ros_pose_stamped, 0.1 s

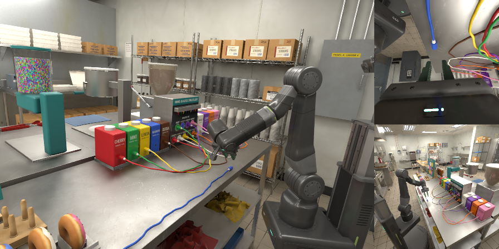R 365 -109 79, -36 -61 -71, 86 -50 0, 27. Base. Camera 508 891 471, 7 -97 -25, -99 -9 7
pose: {position: {x: 0.3652, y: -0.1094, z: 0.0787}, orientation: {x: 0.800, y: 0.461, z: -0.333, w: 0.189}}
gripper: {position: 0.0265}
base: {forward: 0.0000, left: 0.0000, turn_left: 0.000}

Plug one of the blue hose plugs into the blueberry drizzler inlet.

pose: {position: {x: 0.3639, y: -0.1108, z: 0.0724}, orientation: {x: 0.800, y: 0.461, z: -0.333, w: 0.190}}
base: {forward: 0.0000, left: -0.0001, turn_left: 0.000}
